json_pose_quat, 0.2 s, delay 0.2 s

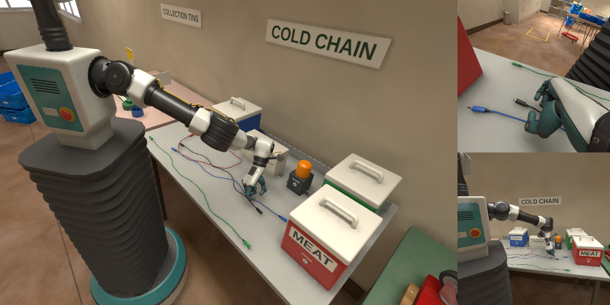R 61 -646 47, -24 -32 -92, -75 66 -4, 15, tips 17 26 106, 17 68 108, 6 44 74, -10 40 66, -22 39 60. Base. Camera -613 -629 771, 79 14 -60, 20 -98 4
{"arm": {"position": [0.061, -0.646, 0.047], "rotation": [0.177, 0.400, -0.894, 0.100], "gripper": 0.015, "thumb": [0.017, 0.026, 0.106], "index": [0.017, 0.068, 0.108], "middle": [0.006, 0.044, 0.074], "ring": [-0.010, 0.040, 0.066], "little": [-0.022, 0.039, 0.060]}, "base": [0.000, 0.000, 0.000]}

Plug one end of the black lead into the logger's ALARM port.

{"arm": {"position": [0.045, -0.651, 0.042], "rotation": [0.170, 0.429, -0.883, 0.086], "thumb": [0.017, 0.027, 0.106], "middle": [0.006, 0.044, 0.075], "ring": [-0.009, 0.040, 0.066], "little": [-0.021, 0.039, 0.060]}}
